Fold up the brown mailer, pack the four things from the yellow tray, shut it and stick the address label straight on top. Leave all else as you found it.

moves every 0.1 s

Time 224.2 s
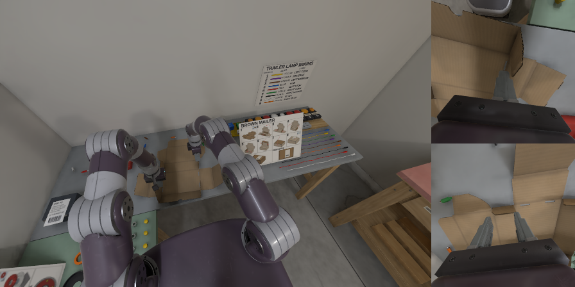C549 R473691389500600500519500402047e500589341 L425697347500600500402500481000e432577316

R479497464500502500518 L505498483500502500500
R472496455 L506497479500502500500
R472497455500502500508 L506497478500502500500
R473498456 L506497479500503500500
R475501458499502500503 L506498479
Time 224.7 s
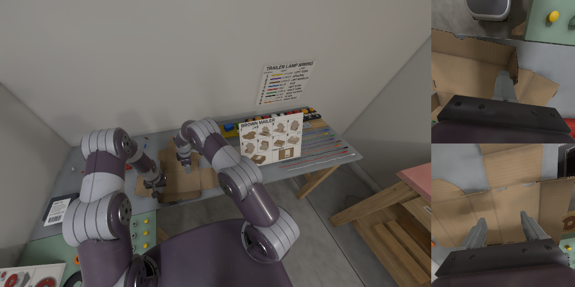C549 R460690369500600501516501401073e491581331 L428696337500600500401500485000e433573314

R482515469 L506499475500502500500
R489532480 L505500469
R495544491 L504500466
R499546497 L503500469
R501535500 L498500481
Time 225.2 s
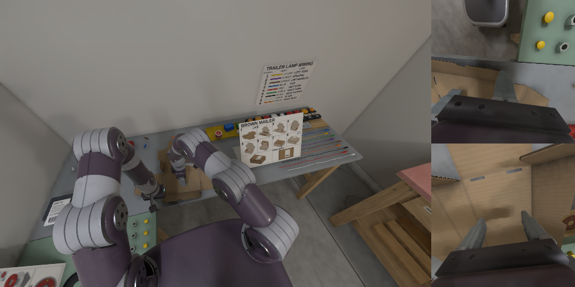C549 R455703360501600500515500401076e484592330 L430696324500600501401500487000e433570310

R501521500 L492501494
R501513500501501501500 L488501500
R501511500 L488500503
R501509499 L492495508
L495492515
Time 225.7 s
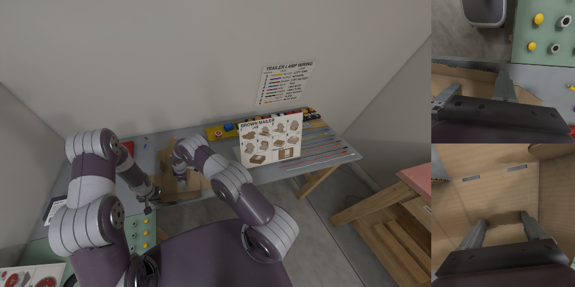C549 R454712361500600500514500401076e483598331 L425696323500600500401500487000e428570311

L497491521
L497492524
L497494525
L498497525
L498500526
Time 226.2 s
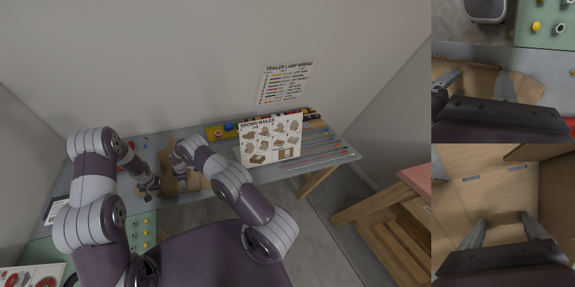C549 R454712361500600500514500401076e483598331 L423693335500600500401500487000e429570312

L498502525
L498503524
L498504523
L498505518
L498506513
